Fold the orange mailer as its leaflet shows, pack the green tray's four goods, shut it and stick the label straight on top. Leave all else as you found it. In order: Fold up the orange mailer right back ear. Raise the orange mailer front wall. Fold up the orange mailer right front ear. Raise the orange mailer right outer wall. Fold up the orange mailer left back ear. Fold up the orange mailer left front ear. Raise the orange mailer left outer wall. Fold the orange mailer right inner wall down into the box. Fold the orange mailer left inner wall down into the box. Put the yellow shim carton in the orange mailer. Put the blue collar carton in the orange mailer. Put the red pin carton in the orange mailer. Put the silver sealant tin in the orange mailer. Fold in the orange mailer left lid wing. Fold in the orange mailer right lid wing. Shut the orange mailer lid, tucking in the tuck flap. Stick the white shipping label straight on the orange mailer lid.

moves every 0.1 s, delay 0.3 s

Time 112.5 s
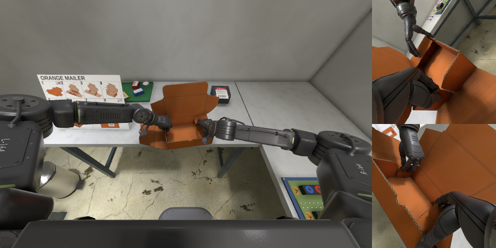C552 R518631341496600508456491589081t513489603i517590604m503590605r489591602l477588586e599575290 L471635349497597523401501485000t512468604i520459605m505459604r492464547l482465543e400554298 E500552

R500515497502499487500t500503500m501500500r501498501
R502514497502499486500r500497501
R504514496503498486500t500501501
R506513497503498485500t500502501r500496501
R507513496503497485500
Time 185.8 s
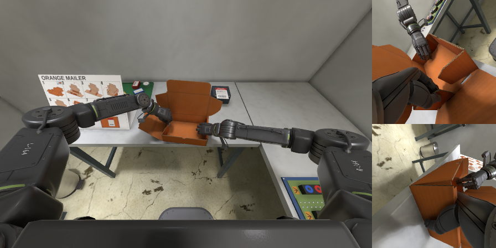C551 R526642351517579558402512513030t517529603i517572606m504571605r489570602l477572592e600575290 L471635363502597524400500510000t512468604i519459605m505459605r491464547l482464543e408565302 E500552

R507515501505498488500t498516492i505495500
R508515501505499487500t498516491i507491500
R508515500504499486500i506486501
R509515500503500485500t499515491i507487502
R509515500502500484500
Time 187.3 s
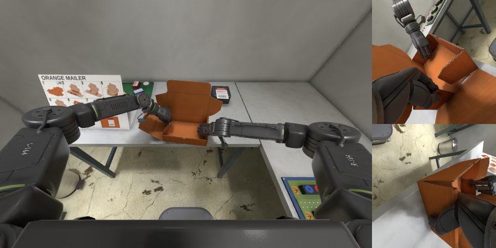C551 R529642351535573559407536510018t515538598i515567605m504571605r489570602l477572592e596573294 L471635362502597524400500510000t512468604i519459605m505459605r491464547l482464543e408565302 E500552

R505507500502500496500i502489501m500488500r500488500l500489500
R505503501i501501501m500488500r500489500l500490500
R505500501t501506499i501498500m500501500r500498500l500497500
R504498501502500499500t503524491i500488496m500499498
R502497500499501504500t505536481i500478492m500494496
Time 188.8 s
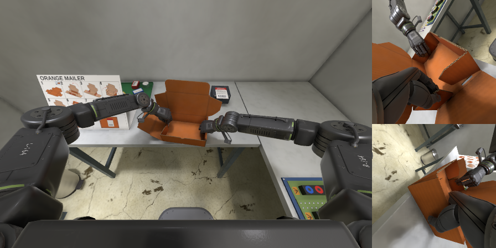C552 R526640349512591540401508512004t514537601i519554605m503554603r489554602l477556592e599569291 L470635362502597523400500510000t512468604i519459605m505459605r491464547l482464543e407565300 E500552

Rt500502500i500498500m500503501
Rt500502500
Rt500506499i500498500m500500501r500498500l500498500
Rt500506498r500497500l500497500
Rt500504499i500499500
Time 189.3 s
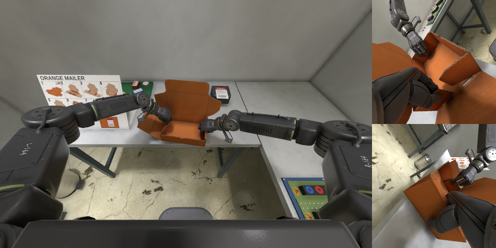C552 R525639348505594534401500514009t513532603i517552605m504556604r489554602l477556592e600568291 L470635362503597523400500510000t512468604i519459605m505459605r491464547l482464543e408565300 E500552

R499500501497500500500t500502499i500501500m499500500 Lt503478490i498510495m499510494
R499501502492500501500t500501500m499501500 Lt499500500i500501500m500501500
R499501502487500502500t500501500i500502500 Lt500501500i499499500m500499500
R499501502484500503500t499500500 Lt500500499i498497500m500498500
R499500501483500503500m500501500 L501499500498502500500t501500499i500496500m500498499
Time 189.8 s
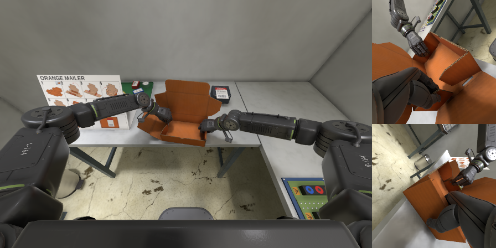C552 R525639348505595532401500514010t513532604i518553605m503555605r489552602l477553592e600568291 L470635362502597523400500510000t512469604i521460605m505459605r491464547l482464543e408565300 E500552

R500501501482500503500i500501500 L504491500496505501500t501501499i500495500m500497500
R500501500482500503500 L505480500495506501500t501506500i501486500m500489500r500501503l500502502
R500502501482500504500t500501500e483507510 L505469500496505501500t501513500i500479498m500484501l500501502
R500501501486500503500 L508462495t501515501i500481500m500483501r500501506l500501504
R500501500491500502500t500502499 L514460486499502500500t500509501i500487500r500500504l500501502e494475501
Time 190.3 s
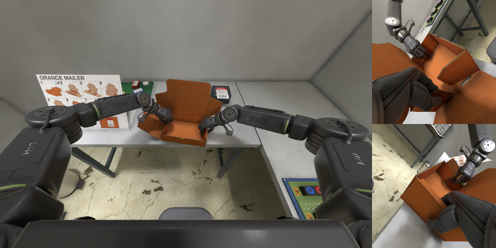C552 R526640348501600509401500514013t513530604i518555605m503557605r489552602l477553592e597569293 L471635362503598520401500513004t512473604i519458606m505456604r491464547l482464543e409566300 E500552

L524465474501501500500t500502500m500494500r500500502l501502503e492474499
L535474463502501499500i501499500r500500502l501501503e492476498
Rt501503499i500499500 L542482456503500499500l501500503
Rt501504499m500499500 L546488452503500499500l500500502
Rt501505499i500498500 L550492455503500499500r500500501
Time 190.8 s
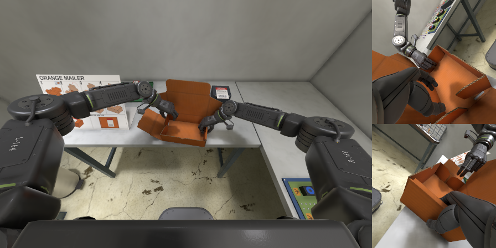C552 R525641348498600493401499514013t512530604i518555605m503557605r489552602l477553592e592571295 L479620355503598519401499517036t513485604i519436606m505437605r491465553l482467548e407555301 E500552

L555497460r500500501l500500501e528482514
Rt500503499 L559503467
L561506473r500501501
L554512478
L539517484
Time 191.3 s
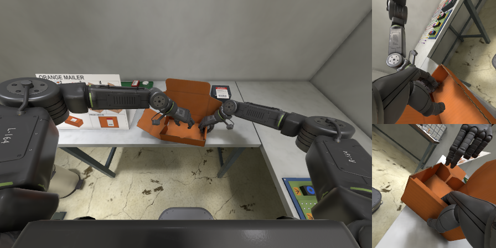C552 R525640348498600493401499514009t513533604i518554605m503556605r489552602l477553592e592571296 L500617338503597522401499517036t513485604i520436606m505436605r492466555l482467550e414546305 E500552

Rt500501500 L523517490e526505507
Rt500499501i500501500 L510511494e512504503
L503505497
Rm500501500
Rl500499500
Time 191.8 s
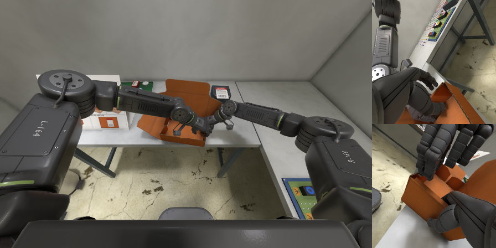C552 R525641348498600493401499514010t513532604i518554605m503556605r489552602l477553592e592571295 L516623332503598522401500517036t513485604i520436606m505436605r492466555l482467550e428546309 E500552

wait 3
R500499498
hold
R500499498
R500499498
hold
hold
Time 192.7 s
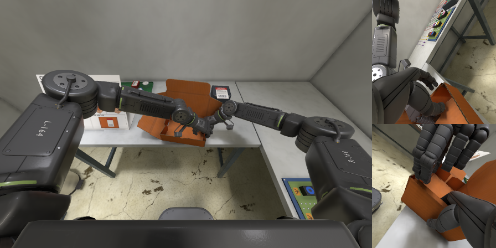C552 R525641348498600493401499514012t513531604i518555605m503557605r489552602l477552592e592571295 L516623332504597522401500517036t513485604i520436606m505436605r492466555l482467550e429547309 E500552

hold
Rt504519492i500488498m500489499r501491500l500505500
Rt507532482i500483493m501484492r501490499
Ri499483493m501484492
Rt504528484i499483493m501484491
Ri499483493m501485491
Rt502527484m500485490r500496499
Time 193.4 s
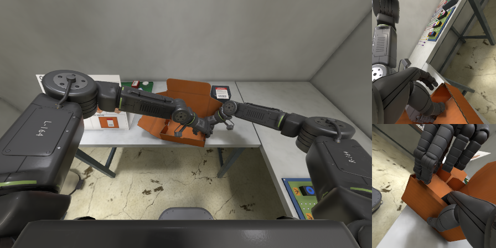C552 R526641348498600493401499514003t516535603i519552605m503550603r489548603l477556592e592571295 L516623332504597522401500517036t513485604i520436606m505436605r492466555l482467550e429547309 E500552

Rt500528484r500498499
Rm500486491
hold
hold
L497499502497505501500
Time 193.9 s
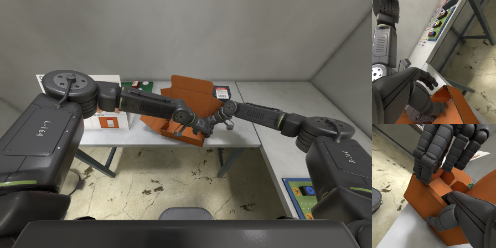C552 R526641348498600493401499514003t517534604i522551605m504548602r489546603l477557592e592571295 L516623332504597522401500517036t513485604i520436606m505436605r492466555l482467550e429547309 E500552

L495500505494510502500
L493503507492513502500
L494506505492512501500
L496508502
L498509500
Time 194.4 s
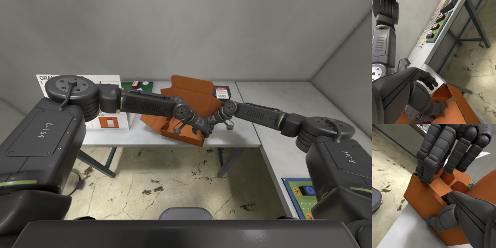C552 R526641348498600493401499514002t517534604i522550605m502547602r489546603l477557592e592571295 L515623334503598518403499523036t513485604i520436606m505436605r492466555l482467550e428550309 E500552

L498510499
L498513499500501501500
L498516500
L498518500
hold
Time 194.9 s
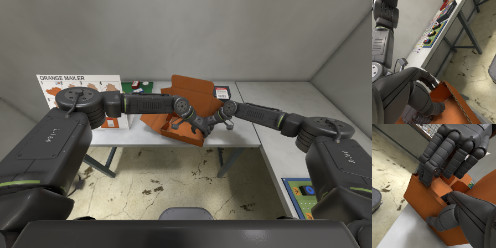C552 R526641348498600493401499514002t517534604i522550605m502547602r489546603l477557592e592571296 L514625335505599512405501532036t513485604i520436605m505436605r492466555l482467550e428557309 E500552

Lm501499503
Lm501498503
Li500500501m501498504
Lm501497504
hold
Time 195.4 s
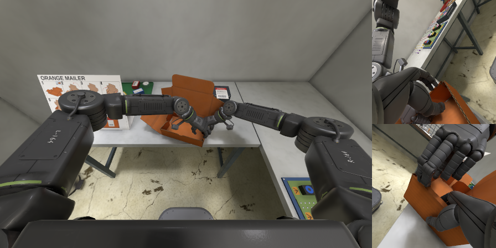C552 R526641349498600493401499514002t517534604i522550605m502547602r489546602l477557592e592571297 L515626335507599511405503532035t513485604i520437605m505438603r492466555l482467550e428560310 E500552

Lm501496505
Li499499501
hold
Lm501495505
hold
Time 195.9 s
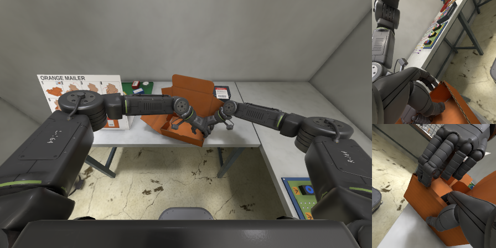C552 R526641349498600493401499514002t517534604i522550605m502547602r489546602l477557592e592571297 L515626336507599511405503532035t513485604i520437605m505438603r492466555l482467550e428560310 E500552

hold
L497511500m502494506
L497505500i500498501e505494502
L497500500m502493505
L497496499
L497497499i500501499m501495503
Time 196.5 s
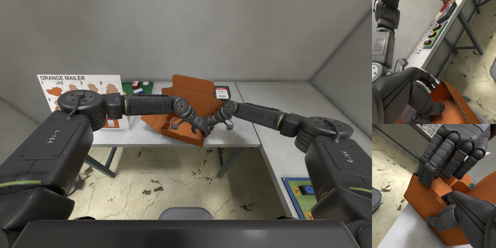C552 R526641349498600493401499514002t517534604i522550605m502547602r489546602l477557592e592571297 L515626335507599511405503532035t513485604i519436606m505438604r492466555l482467550e428559309 E500552

hold
L498499498i500502499m499503498
L498502498m499505496
L498506499m499505496
L496511500
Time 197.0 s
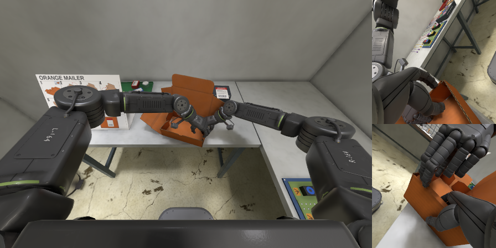C552 R526640348498600493401499514002t517534604i522550605m502547602r489546602l477557592e592571295 L514624335504599511405500532039t513485604i520436605m507431610r492466555l482467550e428556309 E500552

L495515501m499503498
L494518501
L494518501
L495518502i501502502m500504500
Lm500505500
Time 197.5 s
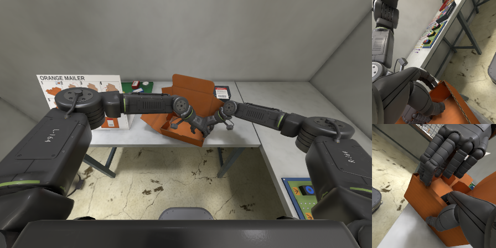C552 R526641348498600493401499514002t517534604i522551605m502547602r489546602l477557592e592571296 L514625335505599511405502532038t513485604i520435604m505434605r492466555l482467550e428558309 E500552

Li501503502m500506500
hold
Li501504502m500507499
hold
hold
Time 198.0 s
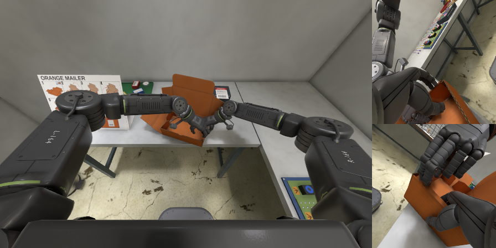C552 R526641349498600494401499514002t517534604i522551605m502547602r489546602l477557592e592571297 L514626336508599510405504532038t513485604i520435604m505434605r492466555l482467550e427560310 E500552

Rt492497501i496498501m500499500r500510500 Li501504502m500507500
Rt490495501i495494500r501509499
Rt488494501i496492499r501509499
Rt491496500i496491499r500502500 Li500505501m500499500
Rt495501499i497493498m501498498r499499501 Li500506500m500496500
Rt500508498i498495498m500499499 Li500507500m500495500
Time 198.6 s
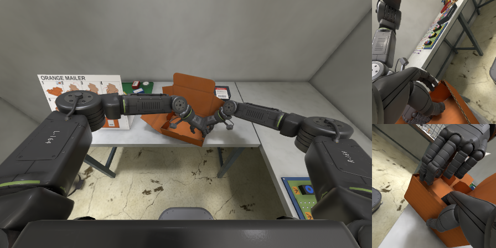C552 R526640349498600493401499514007t511529605i518550606m502548602r490553602l477557592e592571297 L513625336508599510405504532035t513485604i520435606m505441605r492466555l482467550e427560310 E500552

Li499508499
hold
Rt504509497i504506500m500500501r500499500 L497518502i499509499
Rt506512496i505508500
Rt507515495i505508500m501498500 Li499509500
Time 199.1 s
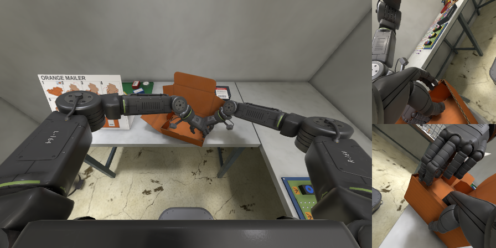C552 R526640349498600493401499514007t506529605i514549606m502547602r489553602l477557592e592571297 L513626336508599510405504532037t513485604i521434605m505436605r492466555l482467550e427560310 E500552

Rt507516494i503501499m501497498
Ri500495499m501494496
Rt506514495i498494500m501492495
L496517502i499509501
R499500500 L498517501
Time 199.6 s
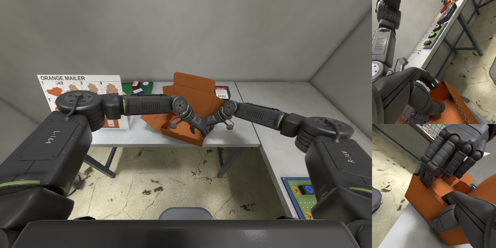C552 R526641349498600493401499514007t511533604i520556605m502549603r489552602l477557592e592571297 L513626336507599510405504532036t513485604i520436605m505437605r492466555l482467550e427560310 E500552

R500500500t501498502i499494499m500496499 L499517501
R501499500t501497502i499491498m500494498 L500518501
Rt501497501i499489496m501492497 L499518501
Ri499488496m502491496
Rt501502499i500490496m502493496 L498519502i500505501
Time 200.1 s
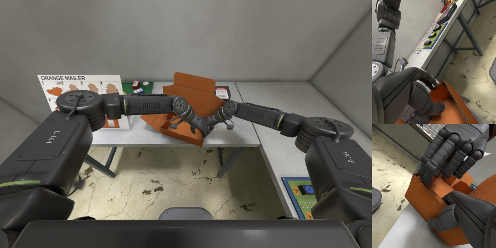C552 R526640349498600493401499514007t512531605i517552606m501548603r489552602l477557592e592571297 L514625336507599510405504532035t513485604i520438605m505436605r492466555l482467550e428560310 E500552

Rt501506497i501492496m501496496 L498520502i500504501
hold
Li499502501
Li499501501
Rt499506500i498503502m499504503
